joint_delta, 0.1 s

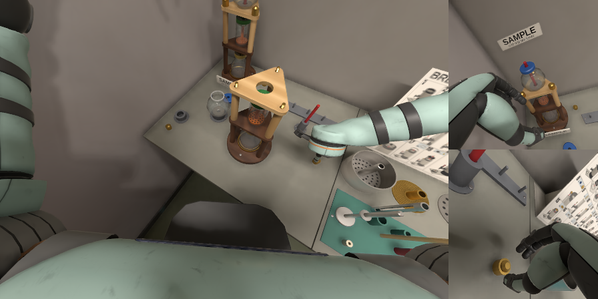R joints 101 67 -126 131 -155 101 -62, 371 -326 824, -15 -9 -98, 51 -86 0, 34, tips 13 16 104, 20 63 105, 6 63 105. L joints 110 44 -49 61 115 -100 71, 628 73 1252, -6 -34 -94, -99 17 0, 27, tips 12 -12 104, 12 -67 105, 5 -37 63. Torso joints 220. Base. Head 4 55. Camera 141 4 1321, 43 4 -90, 7 -100 -1

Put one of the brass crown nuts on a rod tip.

R473481501478492489513499t500500500i500499500m500500500 L500500500500500500500501t500500500i500500500m500500500 B500500500
